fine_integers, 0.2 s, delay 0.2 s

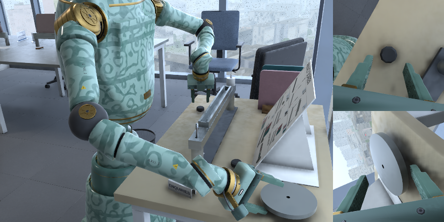R 624 -317 48, 71 52 -48, -39 -29 -88, 73. L 280 267 64, -9 29 -95, 95 31 0, 53. Base. Camera 644 -1009 559, -35 85 -38, 93 37 -4
62439,-31691,4848,-18976,9575,-5683,7276,28018,26710,6360,-16917,-23299,-2644,5302,0,0,0

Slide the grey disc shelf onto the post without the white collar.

63376,-30974,4802,-18986,9588,-5692,7275,28016,26711,6363,-16917,-23299,-2643,5302,-3,7,1
